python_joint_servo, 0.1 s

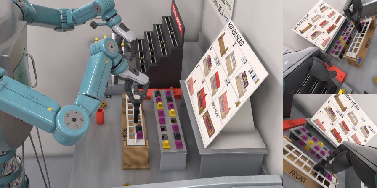R joints 65 16 -58 106 27 -104 64, 518 -46 179, 0 0 -100, 100 -3 0, 1, tips 15 35 124, 16 57 126, 7 45 63. L joints 50 51 -31 119 59 -84 21, 488 239 202, 0 0 -100, -90 43 0, 9, tips 15 -30 125, 15 -63 125, 6 -44 74. Torso joints 320. Base. Camera 461 -1185 899, 5 85 -52, 100 -5 2
right.servo_j([1.141, 0.274, -1.019, 1.850, 0.467, -1.810, 1.109])
right.gripper.move(0.001)
right.move_thumb(0.015, 0.035, 0.124)
right.move_index(0.016, 0.057, 0.126)
right.move_middle(0.007, 0.045, 0.063)
left.servo_j([0.876, 0.897, -0.545, 2.079, 1.036, -1.470, 0.361])
left.gripper.move(0.009)
left.move_thumb(0.015, -0.030, 0.125)
left.move_index(0.015, -0.063, 0.125)
left.move_middle(0.006, -0.044, 0.074)
torso.move(0.320)
base.move(0.000, 0.000, 0.000)

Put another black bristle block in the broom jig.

right.servo_j([1.130, 0.290, -1.013, 1.846, 0.459, -1.783, 1.110])
right.gripper.move(0.000)
right.move_thumb(0.016, 0.042, 0.122)
right.move_index(0.017, 0.049, 0.123)
left.move_index(0.016, -0.064, 0.125)
left.move_middle(0.006, -0.044, 0.075)
